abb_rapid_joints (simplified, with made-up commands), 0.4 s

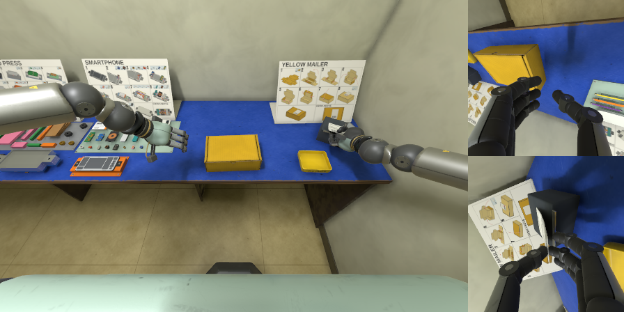R joints 87 76 -117 105 -1 -34 -69, 663 -451 118, 86 -10 -50, -47 24 -85, 0, tips 0 -5 143, 23 20 146, 0 9 144, -23 20 146. L joints 109 60 -119 116 -44 1 47, 563 205 155, 35 -40 -85, 20 92 -34, 18, tips 0 20 145, 23 -16 146, 0 -16 147, -23 -17 146. Torso joints 722. Base. Head 0 52. Camera 129 -1 641, 61 0 -79, 0 -100 0
T_ROB_R: MoveAbsJ [86.9,75.8,-117.4,105.2,-1.5,-33.6,-68.7], v10, fine, tool0;
T_ROB_R: g_MoveTo 0.0;
T_ROB_R: Set_thumb [0.0,-4.9,142.8];
T_ROB_R: Set_index [23.0,19.6,146.5];
T_ROB_R: Set_middle [0.0,9.2,143.6];
T_ROB_R: Set_ring [-23.0,20.1,146.3];
T_ROB_L: MoveAbsJ [109.5,60.5,-118.5,115.7,-43.8,0.5,46.6], v10, fine, tool0;
T_ROB_L: g_MoveTo 18.3;
T_ROB_L: Set_thumb [0.0,19.8,144.6];
T_ROB_L: Set_index [23.0,-16.4,146.4];
T_ROB_L: Set_middle [0.0,-16.1,146.6];
T_ROB_L: Set_ring [-23.0,-17.1,146.4];
Set_torso [721.9];
Set_base [0.0,0.0,0.0];
Set_head [0.0,52.0];

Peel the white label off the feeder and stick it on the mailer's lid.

T_ROB_R: MoveAbsJ [90.7,78.1,-112.8,115.2,-12.1,-37.7,-66.1], v200, fine, tool0;
T_ROB_R: Set_thumb [0.0,-0.8,140.7];
T_ROB_R: Set_middle [0.0,4.1,141.7];
T_ROB_R: Set_ring [-23.0,20.7,146.4];
T_ROB_L: MoveAbsJ [109.4,60.4,-118.6,115.5,-43.8,0.6,46.6], v10, fine, tool0;
T_ROB_L: g_MoveTo 11.3;
T_ROB_L: Set_thumb [0.0,14.9,144.0];
T_ROB_L: Set_index [23.0,-13.9,145.9];
T_ROB_L: Set_middle [0.0,-12.9,146.1];
T_ROB_L: Set_ring [-23.0,-13.7,145.9];
Set_base [-0.1,0.0,0.0];
